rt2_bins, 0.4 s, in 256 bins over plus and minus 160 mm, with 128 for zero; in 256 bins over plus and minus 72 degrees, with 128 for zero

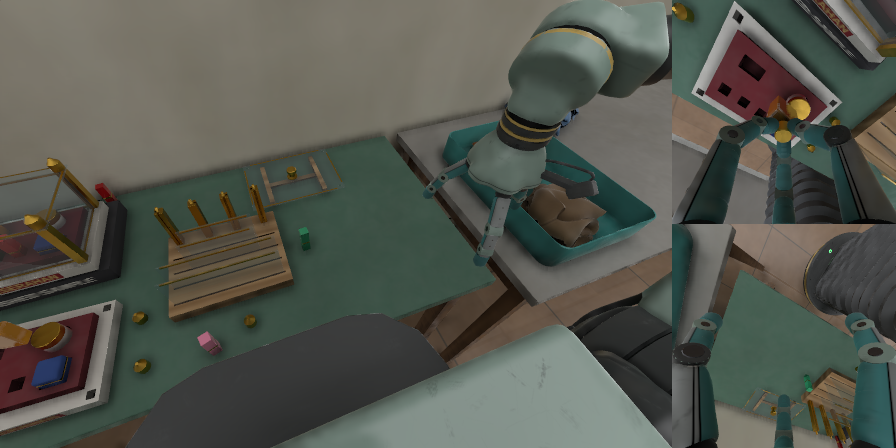R 299 -340 274, 0 0 -100, 0 100 0, 142, tips 0 -82 147, 71 41 147, -71 41 147. L 440 458 171, 0 0 -100, 91 -40 0, 14, tips 0 13 146, 13 -8 147, -14 -8 146. Base. Camera 93 -26 635, 58 -21 -79, -34 -94 0

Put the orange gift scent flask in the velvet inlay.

0 128 128 128 128 128 128 0 128 128 128 128 128 128 128 128 128 135 168 105 128 128 134 255 128 128 128 128 128 128 128 128 128 128 128 128
